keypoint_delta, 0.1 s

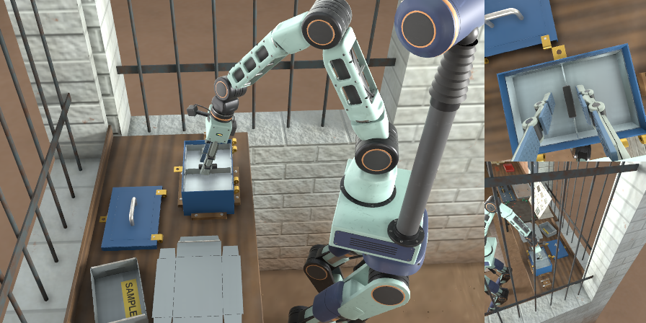R -116 1074 1191, -29 96 -1, -8 -2 100, 42. Base. Camera 1186, 0 67 74, 100 1 0

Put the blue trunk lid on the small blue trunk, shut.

R485485488507502503495498502 B500500500
